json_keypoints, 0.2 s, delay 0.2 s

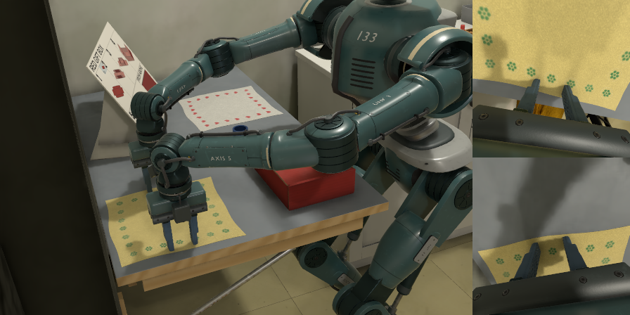R 583 -99 795, 1 0 -100, -100 2 -1, 41. L 596 132 793, 0 -1 -100, -100 3 0, 39. Base. Camera 785 1030 1488, -29 -82 -49, -93 37 -7
{"right": {"points": [581.7, -99.6, 914.6, 612.8, -100.0, 794.8, 552.3, -98.6, 794.3]}, "left": {"points": [595.9, 133.4, 913.4, 566.4, 133.0, 793.4, 625.8, 131.5, 793.5]}, "base": [0.0, 0.0, 0.000]}

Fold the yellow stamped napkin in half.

{"right": {"points": [581.7, -99.5, 912.6, 611.3, -99.9, 792.8, 553.8, -98.7, 792.4]}, "left": {"points": [595.9, 133.4, 910.4, 566.4, 133.0, 790.4, 625.8, 131.5, 790.5]}}
